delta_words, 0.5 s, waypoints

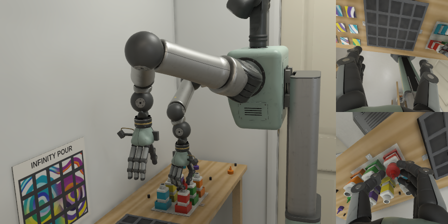R 40 627 1518, 0 100 -2, -78 -1 -63, 33, tips 0 -24 145, 23 19 145, 0 26 146, -23 20 145. L -95 450 1243, 0 100 0, 37 0 93, 126, tips 0 76 145, 23 -74 147, 0 -74 147, -23 -74 147. Base. Camera 1575, -1 20 98, 100 4 0

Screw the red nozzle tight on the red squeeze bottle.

R left 3 up 1 ccw 68 open 6t500496500i500508501m500502500r500506501 L right 0 B500500500
